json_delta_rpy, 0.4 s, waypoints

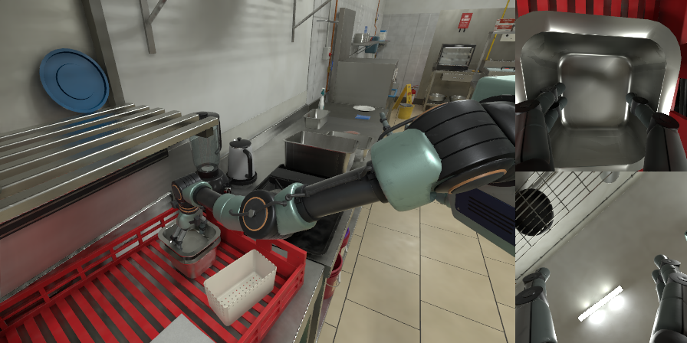R 561 -143 1352, 10 29 95, -99 15 6, 126, tips 0 -83 141, 12 81 143, -12 82 143. L 554 604 1006, 20 6 -98, 57 -82 7, 88, tips 0 46 149, 12 -59 149, -12 -59 149. Camera -162 574 1628, 85 -24 -47, -28 -96 0

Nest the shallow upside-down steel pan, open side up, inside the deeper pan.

{"right": {"position": {"x": 1.9, "y": 2.1, "z": -0.5}, "rotation": {"roll": 0.0, "pitch": 0.0, "yaw": -0.1}, "thumb": {"thumb_x": 0.0, "thumb_y": 0.0, "thumb_z": 0.2}, "index": {"index_x": 0.0, "index_y": 1.0, "index_z": -0.6}, "middle": {"middle_x": 0.0, "middle_y": 0.2, "middle_z": -0.4}}, "left": {"position": {"x": 0.8, "y": 0.4, "z": -1.8}, "rotation": {"roll": -0.5, "pitch": 0.8, "yaw": 0.1}, "grip": 1.00, "thumb": {"thumb_x": 0.0, "thumb_y": 47.9, "thumb_z": -17.7}, "index": {"index_x": 0.0, "index_y": -44.3, "index_z": -23.1}, "middle": {"middle_x": 0.0, "middle_y": -44.8, "middle_z": -23.1}}}
